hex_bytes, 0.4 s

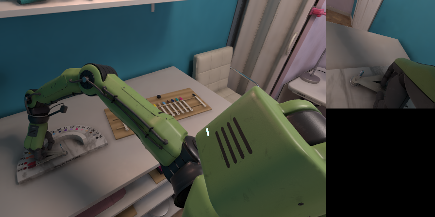R -428 629 462, -1 99 12, -15 12 -98, 7, tips 17 31 107, 18 62 108, 6 43 72, -10 40 64. Base. Camera 659, 3 64 77, 100 -4 0

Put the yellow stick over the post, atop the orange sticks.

7FE7F77D1800800800EF07FF80D7FC8008008008007FF818800800800800800800
